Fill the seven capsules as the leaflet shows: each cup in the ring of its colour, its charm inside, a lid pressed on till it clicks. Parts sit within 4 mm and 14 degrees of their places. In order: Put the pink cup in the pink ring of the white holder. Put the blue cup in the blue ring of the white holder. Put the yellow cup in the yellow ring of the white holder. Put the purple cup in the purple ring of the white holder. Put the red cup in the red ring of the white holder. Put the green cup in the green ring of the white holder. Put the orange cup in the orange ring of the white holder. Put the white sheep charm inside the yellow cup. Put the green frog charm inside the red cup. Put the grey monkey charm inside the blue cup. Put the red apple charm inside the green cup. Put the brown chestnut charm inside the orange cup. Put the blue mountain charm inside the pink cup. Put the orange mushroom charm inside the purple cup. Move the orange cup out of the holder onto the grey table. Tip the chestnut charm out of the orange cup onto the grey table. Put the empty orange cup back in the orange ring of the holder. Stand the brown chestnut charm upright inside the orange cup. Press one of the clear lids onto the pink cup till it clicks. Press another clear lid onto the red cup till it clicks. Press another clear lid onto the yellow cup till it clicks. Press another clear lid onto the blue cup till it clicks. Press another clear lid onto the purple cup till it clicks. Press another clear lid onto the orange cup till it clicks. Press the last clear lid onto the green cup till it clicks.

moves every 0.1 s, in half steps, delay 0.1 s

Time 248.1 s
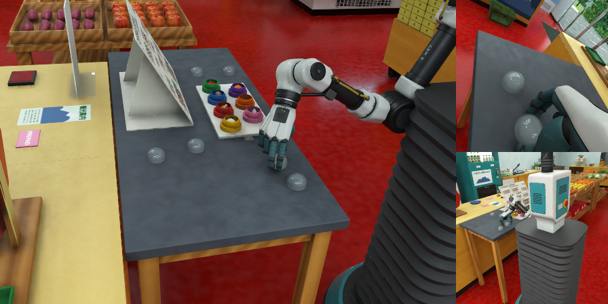C533 R543657484500600500463500407046t515515624i524575625m506577625r490540566l479539560e623634515

R502462500500502500500t502528494i499488498m500488497r500500497l500500497
R496440518500506500500t504542486i498480495m500481493l501500497
R489430548500508500500t504541485i498479494m500480493r500500497
R483440576500508500500t504541485i497477494m499477493r500500497l501501498
R477450596500508500500i497477494m499477493r500500497l501501498
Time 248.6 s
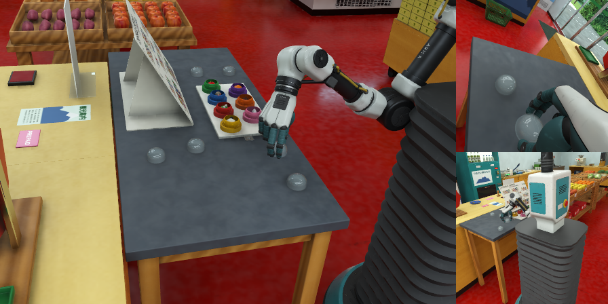C533 R542646491500600500460500408038t516521624i524574625m506575625r490540563l479539557e618632524

R475466602500508500500r500500497l500500498
R475474604500508500500t503541484m500480492r500500497l500500498
R477484604500508500500
R477490606500510500500i498480494m500481493r500501497l500501498
R477494604500508500500
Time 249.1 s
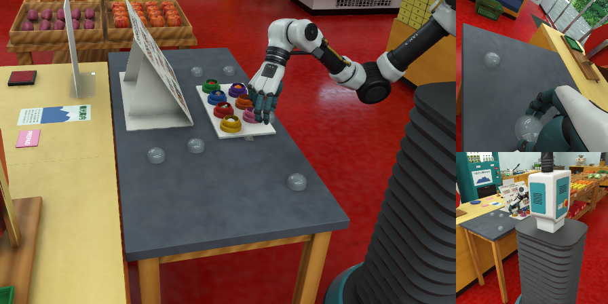C533 R535640517500600500453500412037t515520624i523572625m505573625r490540559l479540553e614624556

R477494600500508500500
R479496584500506502500r500501499l500501499
R485496564500506502500
R491498536
R498496514r499501499l500500499
